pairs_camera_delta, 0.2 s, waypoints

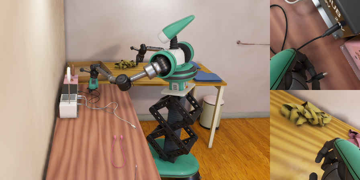R 14 -247 2579, -23 90 37, -2 -39 92, 12, tips 17 28 106, 18 66 108, 6 44 74, -10 40 66, -21 39 59. L -377 -8 2198, -32 38 87, -9 -93 37, 1, tips 18 -34 106, 19 -56 108, 7 -45 64, -10 -42 57, -21 -41 52. Base. Camera 893, 7 -92 -38

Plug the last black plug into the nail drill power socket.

R: position x=+0 y=+0 z=+0 grip=-1 thumb thumb_x=+0 thumb_y=+0 thumb_z=+0 index index_x=-1 index_y=+0 index_z=+0 middle middle_x=+0 middle_y=+0 middle_z=+0 ring ring_x=+0 ring_y=+0 ring_z=+0 little little_x=+0 little_y=+0 little_z=-1 | L: position x=+0 y=+0 z=+0 rotation rx=+0.0 ry=-0.4 rz=-0.1 grip=-1 thumb thumb_x=+1 thumb_y=-4 thumb_z=-2 index index_x=+1 index_y=+4 index_z=-2 middle middle_x=+0 middle_y=+0 middle_z=-1 ring ring_x=+0 ring_y=+0 ring_z=+0 little little_x=+0 little_y=+0 little_z=+0 | base forward=+0 left=+0 turn_left=+0.0
